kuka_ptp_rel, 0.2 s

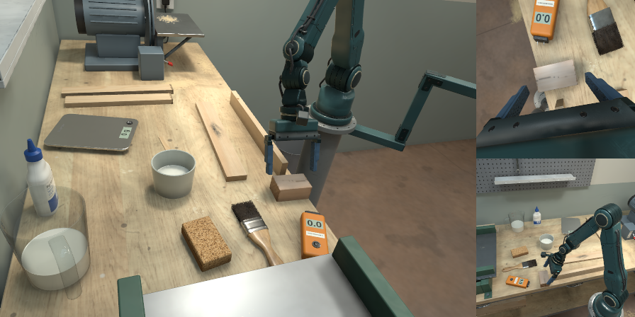R joints 19 21 137 -21 9 -54, 358 -15 68, 30 27 -91, 66 -75 0, 110. Camera 1043 102 554, -76 -29 -58, -44 89 12

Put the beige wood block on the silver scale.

PTP_REL {A1 -0.64, A2 1.93, A3 -0.05, A4 0.07, A5 -2.10, A6 -0.37}
